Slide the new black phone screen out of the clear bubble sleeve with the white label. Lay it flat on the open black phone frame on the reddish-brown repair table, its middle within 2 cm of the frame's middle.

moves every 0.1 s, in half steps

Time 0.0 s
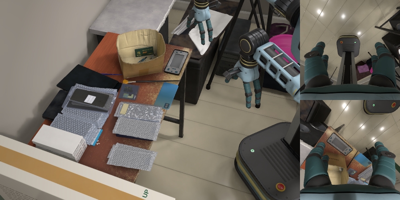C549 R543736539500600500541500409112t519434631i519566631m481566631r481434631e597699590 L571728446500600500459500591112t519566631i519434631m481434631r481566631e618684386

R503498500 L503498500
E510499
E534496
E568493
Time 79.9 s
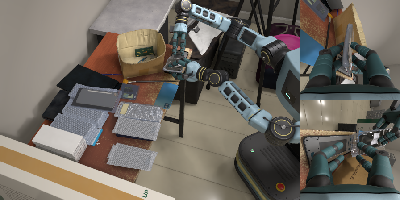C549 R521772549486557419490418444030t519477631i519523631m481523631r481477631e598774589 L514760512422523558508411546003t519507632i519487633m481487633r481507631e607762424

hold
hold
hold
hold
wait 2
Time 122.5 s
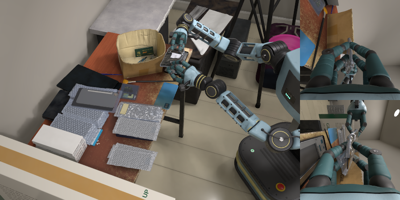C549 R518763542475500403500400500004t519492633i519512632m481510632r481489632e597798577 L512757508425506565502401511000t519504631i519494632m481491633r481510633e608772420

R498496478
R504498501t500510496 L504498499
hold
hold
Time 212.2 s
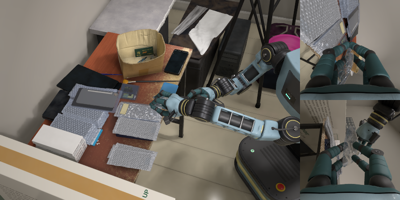C549 R526763459424479439516402514009t518489631i519514631m481511631r481491631e601823541 L494751454426541553467409524000t519504632i519493633m481493633r481509632e608748415

Rt500504500m500501500r500505500
Rt500504500r500505500
Rt500504501r500506500
Rt500504500
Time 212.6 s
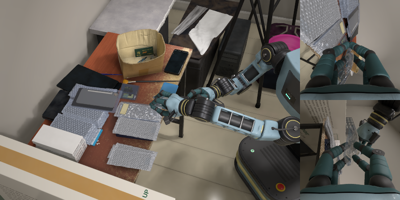C549 R526763459424479439516402514006t518494631i519516631m481512631r481495632e601823541 L494751454426541553467409524000t519504632i519493633m481493633r481509632e608748415

Rt500505500r500504499
Rt500503498i500496499m500494498r500506497
Rt500506497i500489497m500487496r500512494
Rt500509495i500483494m500481492r500518490
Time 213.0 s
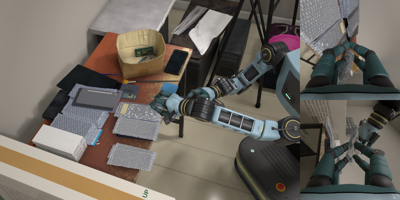C549 R526763459424479439516402514002t518497631i519515631m481513631r481497632e601823541 L494751454426541553467409524000t519504632i519493633m481493633r481509632e608748415

Rt500510495m500481492r500519490
Ri500483493
hold
hold
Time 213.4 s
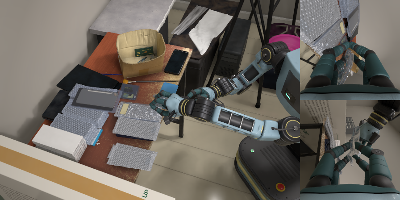C549 R526763459424479439516402514001t518498631i519515631m481513632r481497632e601823541 L494751454426541553467409524000t519504632i519493633m481493633r481509632e608748415

hold
hold
hold
Rr500519489
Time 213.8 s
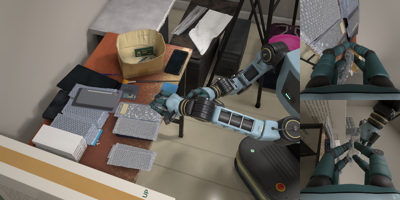C549 R526763459424479439516402514001t518498630i519515631m481513632r481497632e601823541 L494751454426541553467409524000t519504632i519493633m481493633r481509632e608748415

hold
hold
hold
hold
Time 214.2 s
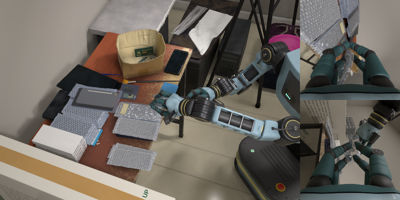C549 R526763459424479439516402514000t518498630i519515631m481513632r481497632e601823541 L494751454426541553467409524000t519504632i519493633m481493634r481509632e608748415

hold
hold
hold
hold
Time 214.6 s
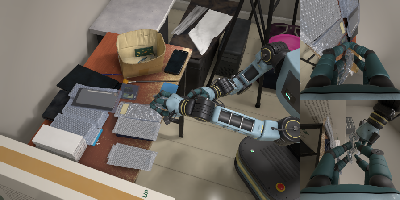C549 R526763459424479439516402514000t518498630i519515631m481513632r481497632e601823541 L494751454426541553467409524000t519504632i519493633m481493634r481509632e608748415

hold
hold
hold
hold
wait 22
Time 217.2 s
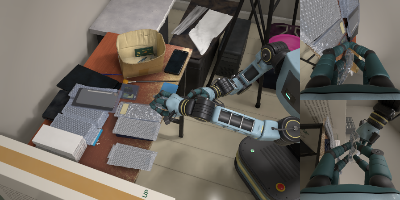C549 R526763459424479439516402514000t519498630i519514631m481513632r481497632e601823541 L494751454426541553467409524000t519504632i519493633m481493633r481509632e608748415

hold
hold
hold
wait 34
Lt500493496i500515492m500514492r500486493
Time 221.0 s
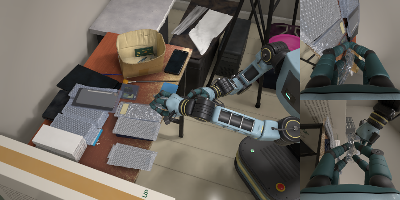C549 R526763459424479439516402514000t519498630i519515631m481513631r481497632e601823541 L494751454426541553467409524000t519504632i519493633m481493633r481509632e608748415

Lt500507498i500498496m500498496r500500497
Lt500517499i500486498m500485498r500512498
Lt500517500i500483499m500483499r500514499
Lt500513500r500513500
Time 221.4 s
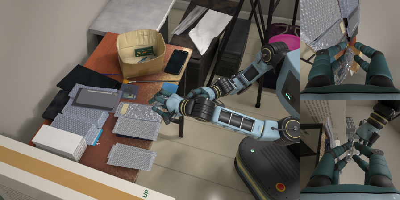C549 R526763459424479439516402514000t519498631i519514631m481513631r481497632e601823541 L494751454426541553467409524022t519520631i519482631m481481631r481519631e608748415

Lm500493500r500507500
Li500497500r500502500
L504498497t500504500i500495500m500496500r500504500
L498502476502492500500t500508500i500492500m500493500r500507500
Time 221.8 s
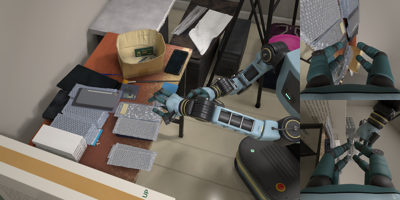C549 R526763459424479439516402514000t518498630i519514631m481513631r481497632e601823541 L494751454426541553467409524031t519524631i519476631m481476631r481524631e608748415

L494506450504482501500t500507500i500493500
L490508427505476503500r500505500
R504498497 L493506418505472503500
L495500416503472506500
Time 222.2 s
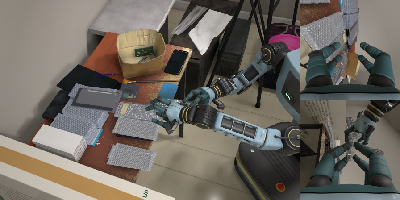C549 R526763458424479438516402513000t519498631i519514631m481513631r481497632e601823541 L492752444420539545466408519045t519531631i519470631m481470631r481530631e609751407

R502496500 L498496415503472506500m500499500
R490478504504504497500 L504488410503474508500
R477456508505506493500 L511478405503474508500
R463440512509510491500 L519466402503474508500
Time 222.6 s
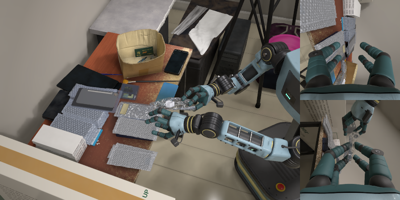C549 R524760459423481439515402512000t518498631i519514631m481513631r481497632e598821540 L492751429412535532467406511045t519531631i519470631m481470631r481530631e613752396

R454438514508510489500 L525458403501474508500
R444442515508512489500 L521466428501482506500
R434446517508512489500 L514478461501490504500
R424452516508514489500
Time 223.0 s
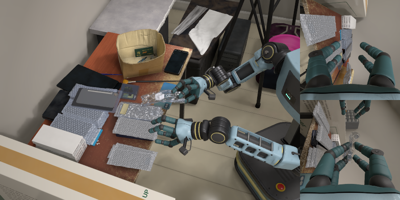C549 R513750462418490444508401506000t519498631i519514631m481513631r481497632e585814536 L495745416408531522469405507045t519531631i519470631m481470631r481530631e617749387

R415456516508514489500
R407464515508516487500
R403472516508516487500
R427484512505512491500
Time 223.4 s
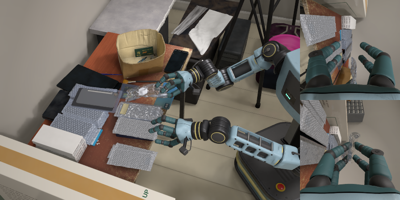C549 R497744464413499451501400501000t519498631i519514631m481513631r481497632e575804531 L495745416408531522469405507045t519531631i519470631m481470631r481530631e617749387

R459492507
hold
hold
hold
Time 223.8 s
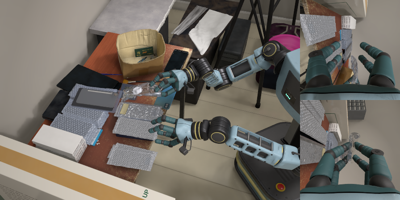C549 R494744465412500453500400500000t519498631i519514631m481513631r481497632e573802530 L495745416408531522469405507045t519531631i519470631m481470631r481530631e617749387

hold
hold
R502500500
L502500500
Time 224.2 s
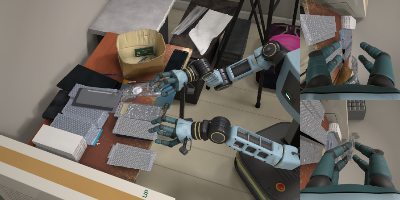C549 R494744465412500453500400500000t519498630i519514631m481513631r481497632e573802530 L495745416408531522469405507045t519531631i519470631m481470631r481530631e617749387

hold
R502500500
hold
hold
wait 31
